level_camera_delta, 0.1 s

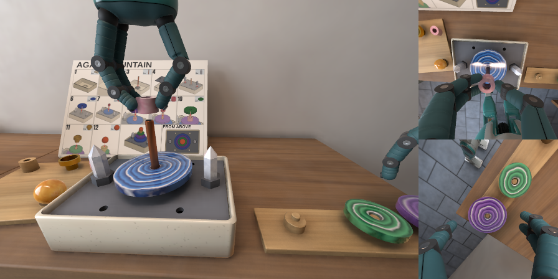R 320 129 166, -1 100 1, -60 -1 80, 111, tips 0 -65 145, 12 63 147, -12 63 147. L -83 24 224, -2 100 0, 100 2 -4, 19, tips 0 18 144, 12 -18 146, -12 -18 146. Base. Head -9 21. Camera 209, 0 35 94, 100 0 0

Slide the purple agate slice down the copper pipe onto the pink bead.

R500500500500500500501t500500500i500500500m500500500 L500509499500500500485t500490497i500509497m500509497
